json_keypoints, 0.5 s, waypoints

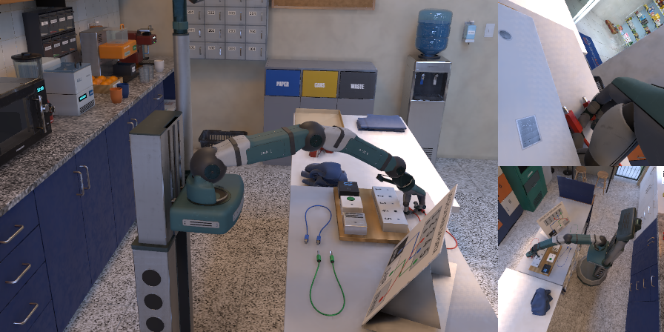R 764 331 -3, 9 -11 -99, 82 57 1, 5, tips 17 28 106, 19 53 107, 6 44 71. Base. Camera 379 -1381 855, -13 92 -38, 99 14 1
{"arm": {"points": [753.8, 344.1, 115.4, 753.7, 323.4, -3.5, 774.4, 338.0, -3.4], "thumb": [17.0, 28.2, 105.7], "index": [19.0, 53.2, 107.3], "middle": [6.4, 43.7, 70.7]}, "base": [0.0, 0.0, 0.000]}

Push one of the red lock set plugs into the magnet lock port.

{"arm": {"points": [768.7, 315.6, 112.9, 754.7, 321.9, -6.7, 777.5, 329.0, -6.6], "thumb": [17.5, 29.1, 105.3], "index": [19.1, 51.7, 107.0], "middle": [6.3, 43.6, 71.2]}, "base": [0.0, 0.0, -0.001]}
